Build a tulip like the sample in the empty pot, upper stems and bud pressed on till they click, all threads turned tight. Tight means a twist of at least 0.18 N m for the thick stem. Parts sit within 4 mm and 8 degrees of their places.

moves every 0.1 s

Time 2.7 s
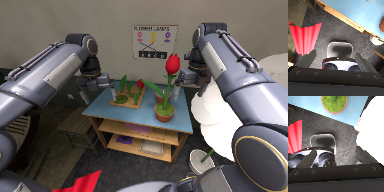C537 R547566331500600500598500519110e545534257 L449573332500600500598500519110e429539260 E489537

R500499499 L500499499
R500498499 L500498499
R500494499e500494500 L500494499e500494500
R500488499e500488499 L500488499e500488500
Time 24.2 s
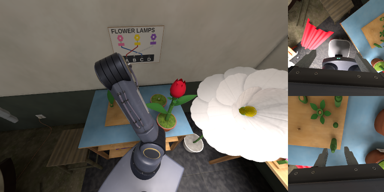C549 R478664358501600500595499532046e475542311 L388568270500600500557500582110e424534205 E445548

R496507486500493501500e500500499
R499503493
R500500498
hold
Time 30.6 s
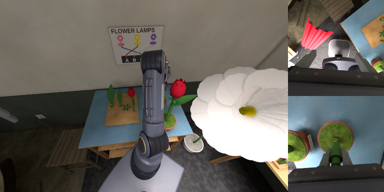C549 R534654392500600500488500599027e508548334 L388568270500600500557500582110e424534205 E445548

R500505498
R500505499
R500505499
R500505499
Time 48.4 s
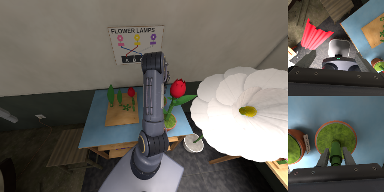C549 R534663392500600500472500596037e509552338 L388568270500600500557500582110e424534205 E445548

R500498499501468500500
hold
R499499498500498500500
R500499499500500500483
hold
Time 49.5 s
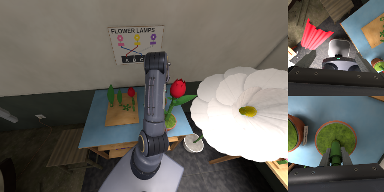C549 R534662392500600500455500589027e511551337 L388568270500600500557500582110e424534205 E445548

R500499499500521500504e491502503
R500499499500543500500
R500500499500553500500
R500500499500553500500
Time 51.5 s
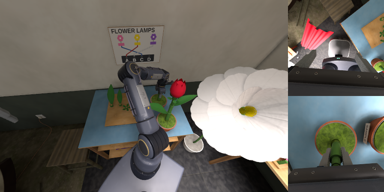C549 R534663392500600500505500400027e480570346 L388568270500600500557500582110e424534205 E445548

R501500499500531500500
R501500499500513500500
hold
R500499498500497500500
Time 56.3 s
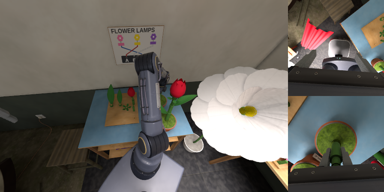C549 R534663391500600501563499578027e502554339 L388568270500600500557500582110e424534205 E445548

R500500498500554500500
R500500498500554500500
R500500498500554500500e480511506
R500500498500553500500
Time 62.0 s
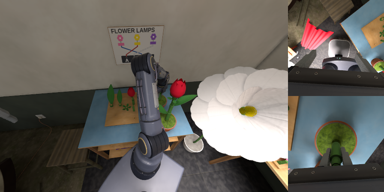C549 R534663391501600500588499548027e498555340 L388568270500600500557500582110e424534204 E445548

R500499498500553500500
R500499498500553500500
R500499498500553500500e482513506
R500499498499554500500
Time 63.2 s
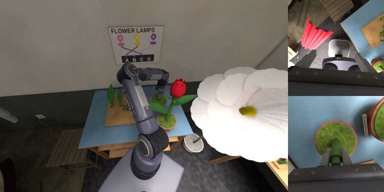C549 R534663391500600500482500402027e478571347 L388568270500600500557500582110e424534204 E445548

R501499498500513500500
hold
hold
hold
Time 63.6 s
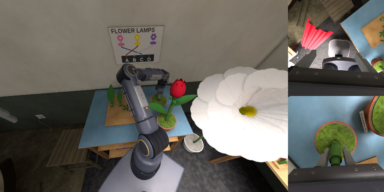C549 R534663391500600500477500403037e478572347 L388568270500600500557500582110e424534205 E445548

R500499499500496500500
R500499499500478500500
R500499499500459500500e508490498
R500499499500448500500
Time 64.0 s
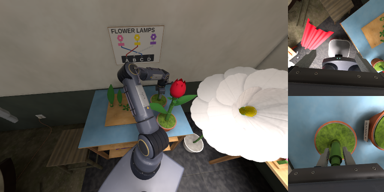C549 R534663391500600499515499401037e480570347 L388568270500600500557500582110e424534205 E445548

R500499499500446500500
R500499499500446500500e514487496
R501499499500446500500
R501499499500446500500e514488495
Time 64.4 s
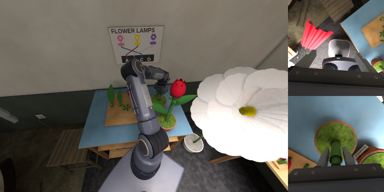C549 R534663391501600499580499440037e485564345 L388568270500600500557500582110e424534205 E445548

R501498499500446500500
R500499498500447500500
R500499498500447500500e516489495
R500499499500447500500
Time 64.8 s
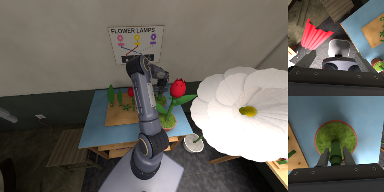C549 R534663391501600500599499513037e492559343 L388568270500600500557500582110e424534205 E445548

R500498499501447500500
R500498499501447501500e516491496
R500499499500447500500
R500499499500447500500
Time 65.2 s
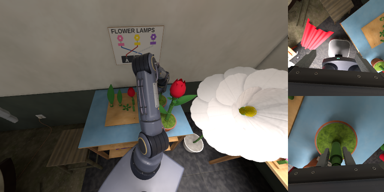C549 R534663391500600500563500578037e499555341 L388568270500600500557500582110e424534205 E445548

R500499499500447500500
R501499498500447500500
R500499499501446500500
R500499499501447500500e513496496
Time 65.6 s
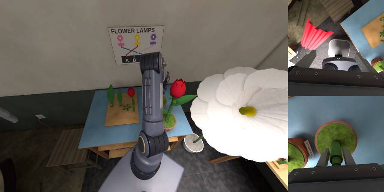C549 R534663392500600501491499600037e507553339 L388568270500600500557500582110e424534205 E445548

R500498499500450500500
R500499499500468500500
R501499499500488500500
R500499498
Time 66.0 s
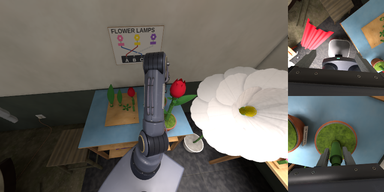C549 R534663391500600500454500589037e510552338 L388568270500600500557500582110e423534205 E445548

R500499498500500500476
hold
hold
hold
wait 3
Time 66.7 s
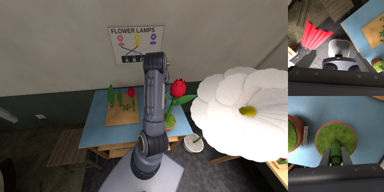C549 R534663391500600500454500589027e510552338 L388568270500600500557500582110e424534205 E445548

hold
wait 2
R501499498500521500500
R501499498500543500500
R501499498500553500500e483504504
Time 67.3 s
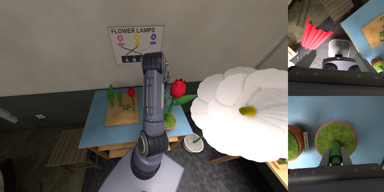C549 R534663391500600500482500598027e509552338 L388568270500600500557500582110e424534205 E445548

R501499498500553500500
R501499498500553500500
R501499498500553500500
R501499498500554500500e480508505
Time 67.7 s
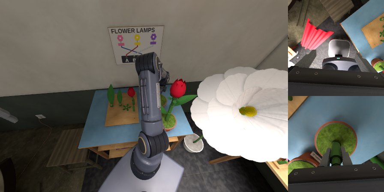C549 R534663391500600500554500584027e502554340 L388568270500600500557500582110e424534204 E445548

R501499498500554500500
R501499498500555500500
R501499498500553500500
R501499498500553500500e480512506
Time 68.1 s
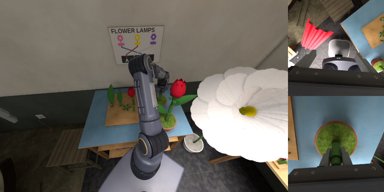C549 R534663391501600500597499524027e495557342 L388568270500600500557500582110e424534204 E445548

R501499498500552500500
R500499498500538500500
R500499498500522500500
R500499498500514500500
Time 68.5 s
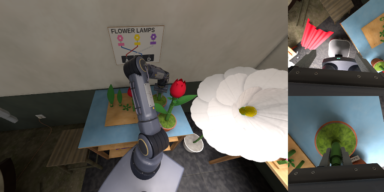C549 R534663391501600500596499471027e489561343 L388568270500600500557500582110e424534204 E445548

R500499498500512500500
R500499498500512500500
R500499498500511500500
R500499498500507500500
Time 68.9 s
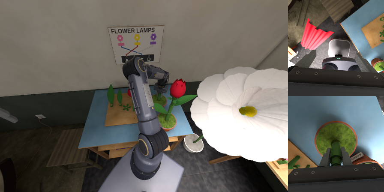C549 R534663391501600500590499456027e488562344 L388568270500600500557500582110e424534204 E445548

hold
hold
R500499498500503500500
R500499498500505500500
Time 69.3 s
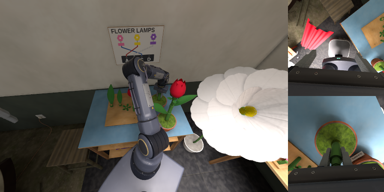C549 R534663391501600500588499453027e488562344 L388568270500600500557500582110e424534204 E445548

hold
R500499498500503500500
hold
hold
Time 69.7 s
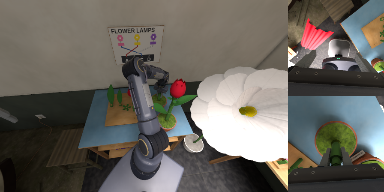C549 R534663391501600500586499450027e487562344 L388568270500600500557500582110e424534204 E445548

R500499498500501500515
hold
hold
hold
R500499498500500500500
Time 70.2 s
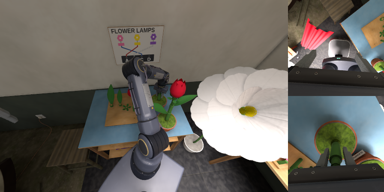C549 R534663391501600500586499449042e487562344 L388568270500600500557500582110e424534205 E445548

hold
R500497499
R500487499
R500476499500500501500e498491492
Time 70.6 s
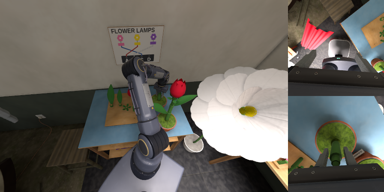C549 R534660391500600500586500450042e487561343 L388568270500600500557500582110e424534205 E445548

R500467499
R500462498500500500506
R495460495500498500500
R488462492500496500500
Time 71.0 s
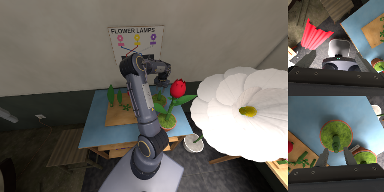C549 R532645390500600500587500451042e487554337 L388568270500600500557500582110e424534205 E445548

R474471487500495500500e488482473
R461480483499494501500e481484470
R450489480499493501500e477487469
R449497481499492500500
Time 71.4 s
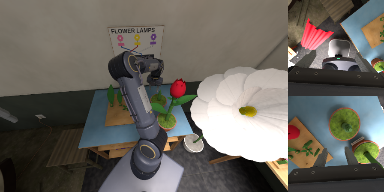C549 R516638384499600499591500459048e481547325 L388568270500600500557500582110e424534205 E445548

R449504484499492500500
R448508486499493500500
R447511489499493501500
R447513491499493501500
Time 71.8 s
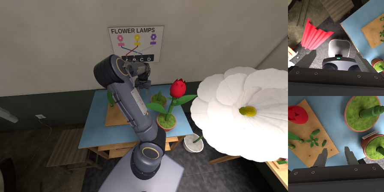C549 R494642379499600498595500469048e472546316 L388568270500600500557500582110e424534205 E445548

R448514493499493501500e476510491
R449516494499493500500e474513492
R449517497499493500500e476514495
R449518499500492501500e478516498
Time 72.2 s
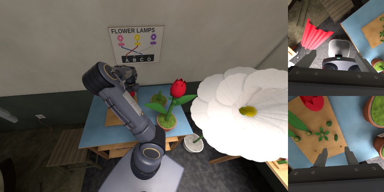C549 R472649378500600496598499479048e462551312 L388568270500600500557500582110e424534205 E445548

R449520501500492501500
R450521502500493501500
R452522504499493500500
R451523506499493501500
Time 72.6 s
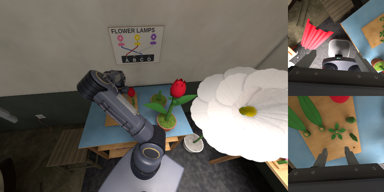C549 R452658379500600495599499490048e453559313 L388568270500600500557500582110e424534205 E445548

R453524507499493501500e480529509
R453524509500493501500e480532510
R454527511500492500500e482536512
R457528512500493500500e486537516
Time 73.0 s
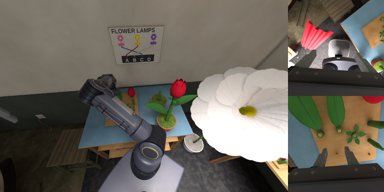C549 R432669384501600494600499501048e445572317 L388568270500600500557500582110e424534205 E445548

R459531513500493501500e488540518
R464530513500493501500e491540518
R475528511500495501500
R485523507500496501500
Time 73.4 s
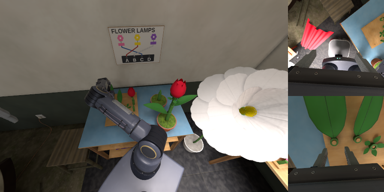C549 R419682388501600494600500509048e442588324 L389568270500600500557500582110e424534204 E445548

R494513503
hold
R501499499500500500500
hold
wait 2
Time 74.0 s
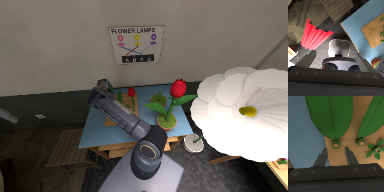C549 R418684389501600494599500510048e442591326 L389568270500600500557500582110e424534205 E445548

hold
R501499500
hold
R501499500
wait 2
R500511499501500500500
R500523498502500501500
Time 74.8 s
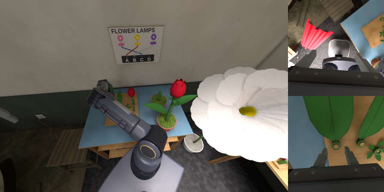C549 R418687389501600494599500510048e441592326 L389568270500600500557500582110e424534205 E445548

R501529498503500501500
R501525499503500500500
R501516499
hold
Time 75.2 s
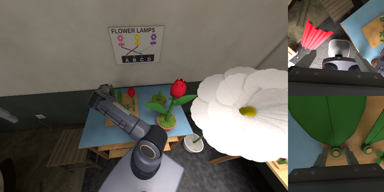C549 R418696389501600497599500510048e440597326 L389568270500600500557500582110e424534204 E445548

hold
R501499499500500501474
hold
hold
